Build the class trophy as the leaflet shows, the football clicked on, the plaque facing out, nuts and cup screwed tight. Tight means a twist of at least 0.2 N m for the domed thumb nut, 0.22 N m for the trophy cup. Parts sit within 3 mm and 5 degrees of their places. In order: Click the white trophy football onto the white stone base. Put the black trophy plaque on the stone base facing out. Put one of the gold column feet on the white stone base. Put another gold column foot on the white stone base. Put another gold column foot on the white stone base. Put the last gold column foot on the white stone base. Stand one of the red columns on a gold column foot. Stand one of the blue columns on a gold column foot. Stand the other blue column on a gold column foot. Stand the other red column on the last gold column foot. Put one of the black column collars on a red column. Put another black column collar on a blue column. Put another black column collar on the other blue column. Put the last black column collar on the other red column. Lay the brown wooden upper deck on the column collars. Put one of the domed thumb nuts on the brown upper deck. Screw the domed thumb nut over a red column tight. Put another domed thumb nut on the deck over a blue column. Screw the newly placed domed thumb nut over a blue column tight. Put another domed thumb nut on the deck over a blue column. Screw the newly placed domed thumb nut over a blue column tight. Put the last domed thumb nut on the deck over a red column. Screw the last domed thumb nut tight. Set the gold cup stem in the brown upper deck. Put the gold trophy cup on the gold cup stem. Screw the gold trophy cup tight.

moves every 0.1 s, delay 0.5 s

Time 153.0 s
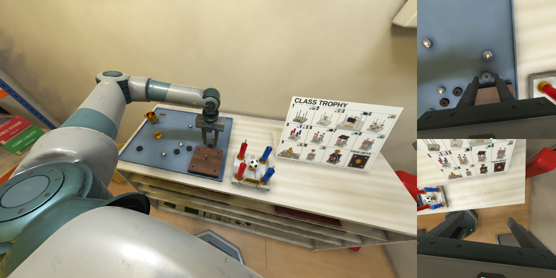C549 R637564291500600500588500453128e658522213 L502643366500600500597500477045e418562364 E528549

hold
L499499500500500500460
L499499500500500500460
L499499500500500500466
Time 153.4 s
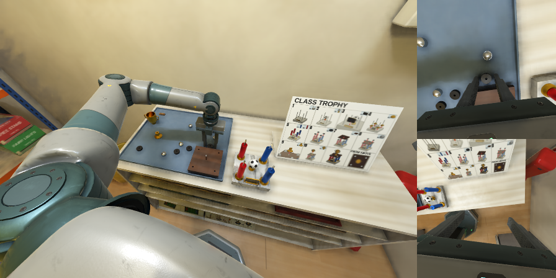C549 R637564291500600500588500453128e658522213 L502647366500600500597500477045e419564364 E528549

hold
hold
hold
L500494499
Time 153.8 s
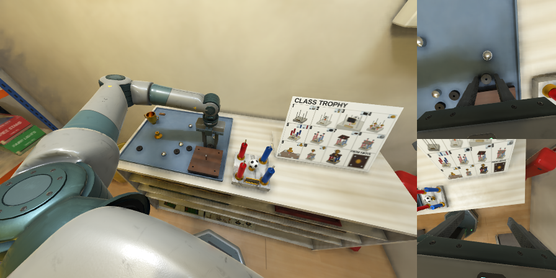C549 R637564291500600500588500453128e658522213 L502648366500600500597500477034e419565364 E528549

L500487499
L502473498
L506462496
L517453491
L527449486e527474509
L535447482
